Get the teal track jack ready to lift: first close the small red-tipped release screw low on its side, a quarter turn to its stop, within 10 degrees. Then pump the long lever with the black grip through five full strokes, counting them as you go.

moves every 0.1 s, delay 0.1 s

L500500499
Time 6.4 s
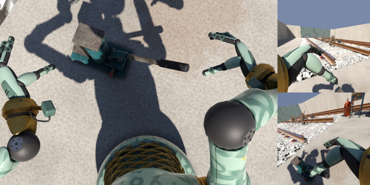C584 R543647290418556513522509597081t513490603i518589604m503590605e534593247 L440630285527557578581531449080t513510603i518411604m503411605e407612200

R500502499 L500502499
R500508499e500509501 L501508500e500508501
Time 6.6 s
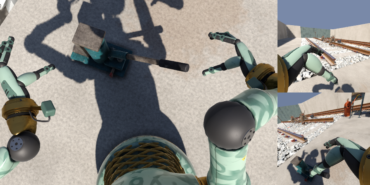C584 R543647290418556513522509597081t513490603i518589604m503590605e534593247 L440630285527557578581531449080t513510603i518411604m503411605e407612200

R501516500e500517500 L501516500e501516501
R501522500e500523501 L500522500e500522501
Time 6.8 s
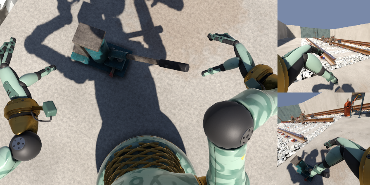C584 R543650290418556513522509597081t513490603i518589604m503590605e534594248 L440633285527557578581531449080t513510603i518411604m503411605e407613200

R500526499e501524503 L500526499e499524502
R500524499e501522503 L501523499e500522501
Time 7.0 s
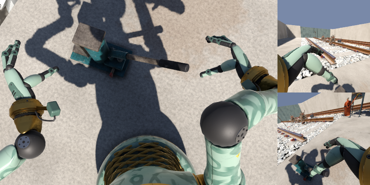C584 R543655290418556513522509597081t513490603i518589604m503590605e534599248 L440639285527557578581531449080t513510603i518411604m503411605e407618200

R501521499e500521502 L501520499e500520501
R501519499e500520501 L500519499e500519501
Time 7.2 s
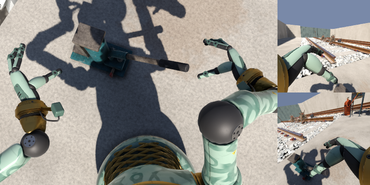C584 R543662290418556513522509597081t513490603i518589604m503590605e534606248 L440645285527557578581531449080t513510603i518411604m503411605e407625201

R500519500e500520500 L500519500e500519501
R500519500e499520500 L500519500e500520501
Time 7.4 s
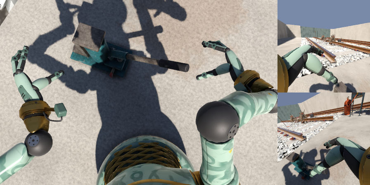C584 R543666290418556513522509597081t513490603i518589604m503590605e534610248 L440649285527557578581531449080t513510603i518411604m503411605e407629201

R500519499e499521500 L500519499e500520500
R500516499e498519498 L500515499e501518500
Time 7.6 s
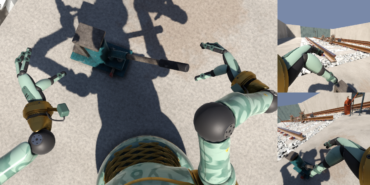C584 R543669290418556513522509597081t513490603i518589604m503590605e534613248 L440652285527557578581531449080t513510603i518411604m503411605e407632201

R500509500e498513497 L501508500e501513500
hold
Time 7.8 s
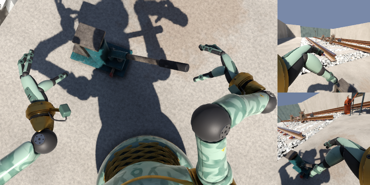C584 R543672290418557513522510597081t513490603i518589604m503590605e534617248 L440655285527557578581531449080t513510603i518411604m503411605e407636200

hold
L500500499
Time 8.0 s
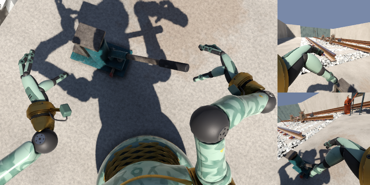C584 R543672290418556513522509597081t513490603i518589604m503590605e534618247 L440655285527557578581531449080t513510603i518411604m503411605e408637200

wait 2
Lt506497501i500497499m500499500
Lt531478501i501492497m500492499
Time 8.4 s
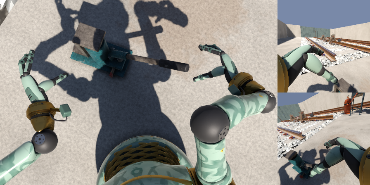C584 R543672290418556513522509597081t513490603i518589604m503590605e534618247 L440656285527557578581531449080t513510603i518411604m503411605e407637200

Lt549452489i503479488m500481496
Lt544430472i504473481m500470487
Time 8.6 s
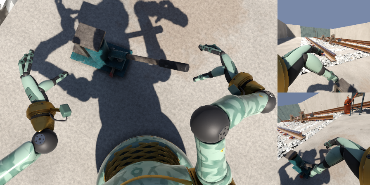C584 R543672290418556513522509597081t513490603i518589604m503590605e534618247 L440656285527557578581531449080t521506605i518408603m503409605e407637200

Lt511423460i504477481m500471483
Lt488443467i502486486m500483489
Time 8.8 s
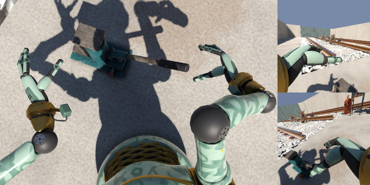C584 R543672290418556513522509597081t513490603i518589604m503590605e534618247 L440656285527557578581531449066t561471596i520393595m503392601e407637200

Lt483471484i501497497m500492493
Li501498498
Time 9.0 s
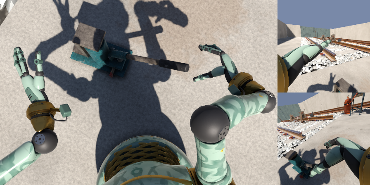C584 R543672290418556513522509597081t513490603i518589604m503590605e534618247 L440656285527557578581531449033t562425569i522383586m503376590e407637200

Lt494502505i501506506m500523514
Lt491509511i502516512m501570511
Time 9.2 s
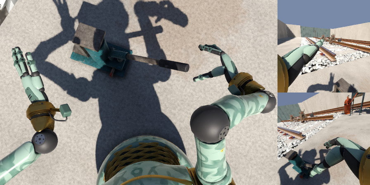C584 R543672290418556513522509597081t513490603i518589604m503590605e534618247 L440656285527557578581531449025t552416565i522382585m503374589e407637200

Lt484514513i501523516m501589478
Lt480515510i501519511m501567454
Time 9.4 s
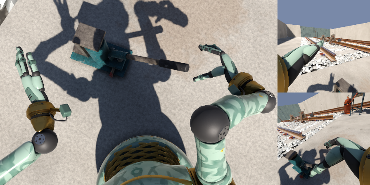C584 R543672290418556513522509597081t513490603i518589604m503590605e534618247 L440656285527557578581531449012t548419570i523388590m504400604e407637200

Lt484508504i500511506
Lt491503500i500505502
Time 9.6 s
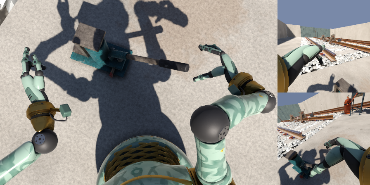C584 R543672290418556513522509597081t513490603i518589604m503590605e534618247 L440656285527557578581531449000t536428578i524402600m504463578e407637200

Lt497502500
Lt500503501m500500495
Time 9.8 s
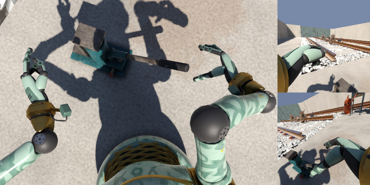C584 R543672290418556513522509597081t513490603i518589604m503590605e534618247 L440656285527557578581531449000t528431579i524406602m504467559e407637200

Rt506503501i500503499m500501500 Lt500503501
Rt531522501i501508497m500508499
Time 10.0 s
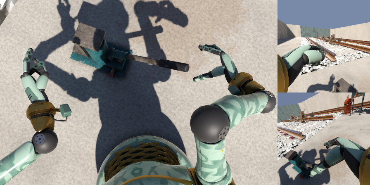C584 R543672290418556513522509597081t513490603i518589604m503590605e534618247 L440656285527557578581531449000t528432579i524407602m504467557e407637200

Rt549548489i503521488m500519496
Rt544570472i504527481m500530487
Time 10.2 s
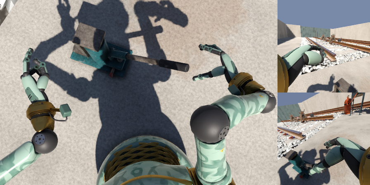C584 R543672290418556513522509597081t521494605i518592603m503592605e534618247 L440656285527557578581531449000t528434579i524407602m504467554e407637200

Rt511577460i504523481m500529483
Rt488557467i502514486m500516489
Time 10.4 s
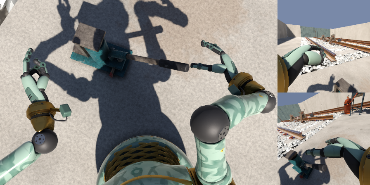C584 R543672290418556513522509597058t567542589i521612591m503614598e534618247 L440656285527557578581531449000t528434579i524407602m504467554e407637200

Ri501505494m500508493
Rt486512494m500505495
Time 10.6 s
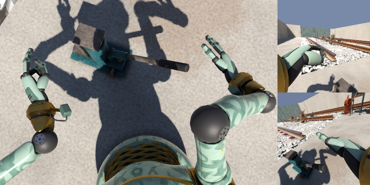C584 R543672290418556513522509597033t561575569i522617586m503624591e534618247 L440656285527557578581531449000t528434579i524407602m504467554e407637200

Rt493504498i500503497
R500500500503499499500 L501503499500501501500
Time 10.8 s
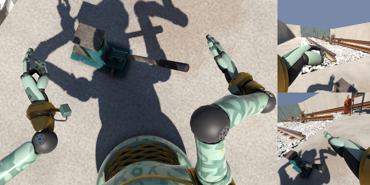C584 R543672290418556513522509597024t549586563i522618585m503627587e534618247 L440656285527557578581531449000t528434579i524407602m504467554e407637200

R498500502507498498500t498501500 L502507499500502502500
R496500504511498498500i500501499 L503512499499503503500
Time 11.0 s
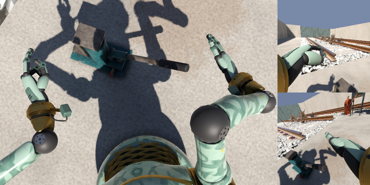C584 R543672291419557513521508597025t547587563i522619583m503628586e534618247 L440656285527557578580531449000t528434579i524407602m504467554e407637200

R494499506514497497500i500501499 L504517499498504505500
R493499507516497496500 L505520498498504506500
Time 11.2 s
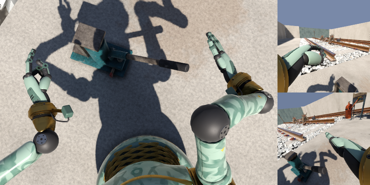C584 R542672292420557518519497598025t547587563i522620582m503629586e534618248 L441660284528558576578533446000t528434579i524407602m504467554e407639201

R493500507517498495500i500501499 L505520498498504506500
R494501507518499495500 L504520498498505505500
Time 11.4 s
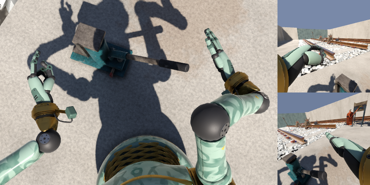C584 R541672293421557521517487598025t547587563i522620582m503629586e534619248 L442663284528560575575535444000t528434579i524407602m504467554e407639201

R494500506518500496500e505502504 L504520498498505505500
R493500506517501496500e506501503 L505521498498505506500
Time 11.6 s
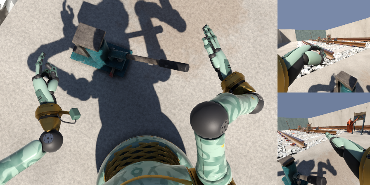C584 R539672295423557529515473595025t547587563i522621581m503629586e534620250 L443668284528562573572537441000t528434579i524407602m504467554e406641202

R493499506517502496500e505502504 L505520498498505506500
R493500506517503495500e506502504 L505520498498504506500
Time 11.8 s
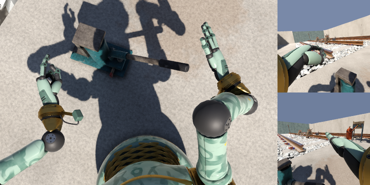C584 R538672297425555537515460591025t547587563i522621581m503629586e536620250 L444672283528565571568539438000t528434579i524407602m504467554e406642203

R494500505517504495500e505504505 L505520498498504506500
R494500505516505495500 L505520499498505505500
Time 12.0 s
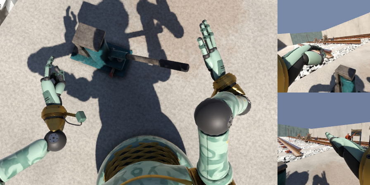C584 R536672299428552545515448584025t547587563i522621581m503629586e537620251 L445677283527567569564541435000t528434579i524407602m504467554e406643204

R494500505515507495500 L505520499497505505500
R494501504514509495500 L504520498498504506500
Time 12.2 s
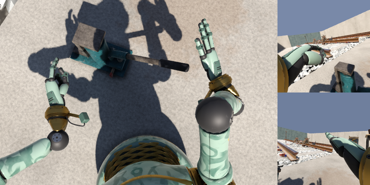C584 R535672300432549554516438576025t547587563i522621581m503629586e537622252 L446682283527569567560543432000t528434579i524407602m504467554e406645206

R495502503514510495500 L504520498498504506500
R496502503513511494500 L505520498498505505500
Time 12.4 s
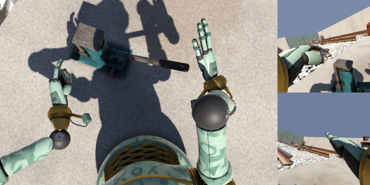C584 R534672302438545564519429568025t547587563i522621581m503629586e536624253 L447686282526572565555544429000t528434579i524407602m504467554e406646207

R496502503511513494500 L505520498498505505500
R496503502509514494500 L504520498498504506500
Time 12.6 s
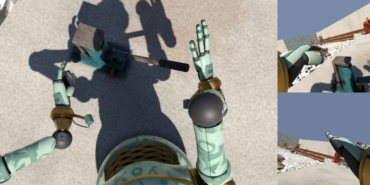C584 R533672303445540573521422559025t547587563i522621581m503629586e534626255 L448691282525574563551545427000t528434579i524407602m504467554e407647209

R497504501507515494500 L504521499498504506500
R498505501505516494500 L505520499498505505500
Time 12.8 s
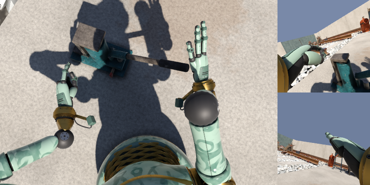C584 R532673304456537582523417550025t547587563i522621581m503629586e532627255 L448695282524576561547546425000t528434579i524407602m504467554e407649211

R498506500503516494500 L505520498498505505500
R499507499501517495500 L505520498498504506500
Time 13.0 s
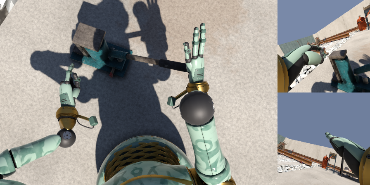C584 R532674304468536588525414544025t547587563i522621581m503629586e530629255 L449700281523577559542547422000t528434579i524407602m504467554e408650213

R499508498499517494500 L505520498498504506500
R499509497497516494500 L505520498498505506500
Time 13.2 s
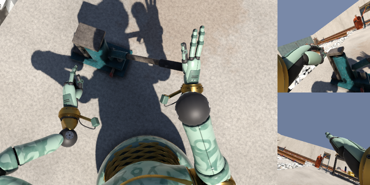C584 R532676304484536592527412539025t547587563i522621581m503629586e527630255 L451706281521580557536548420000t528434579i524407602m504467554e409653216

R499509496495516494500 L505520499498505506500
R499510496493516494500 L505520499498505505500e504511508
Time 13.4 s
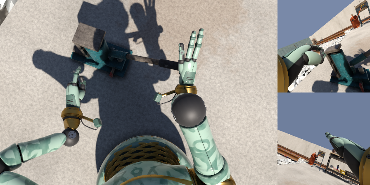C584 R532677303494538592527412538025t547587563i522621581m503629586e526630254 L451709281520581555532548418000t528434579i524407602m504467554e410654217

R499510495492515495500 L505520498498504505500e504511508
R499511494490513495500 L505520498498504506500e505509509
